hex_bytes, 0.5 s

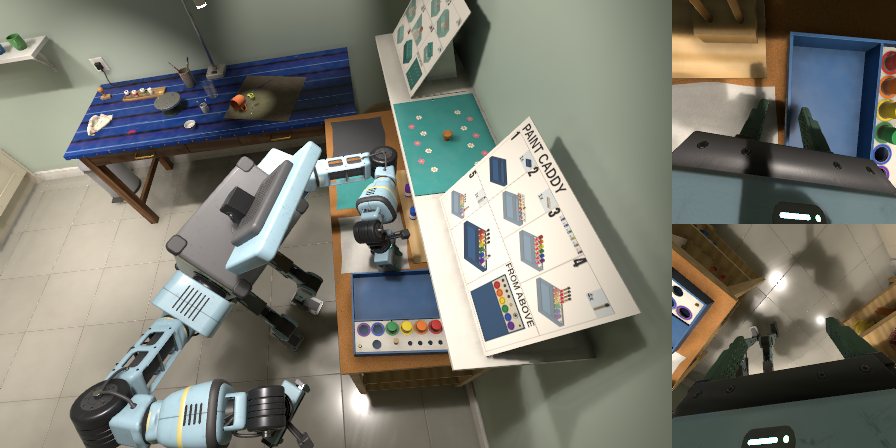R -213 893 35, 0 100 0, -49 0 -87, 110. L 88 1029 487, 44 90 -5, -16 2 -99, 43. Base. Camera 1127, -10 84 53, 99 12 0

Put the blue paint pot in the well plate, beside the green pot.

8008008008008008000008982868798617F27439AD800800800
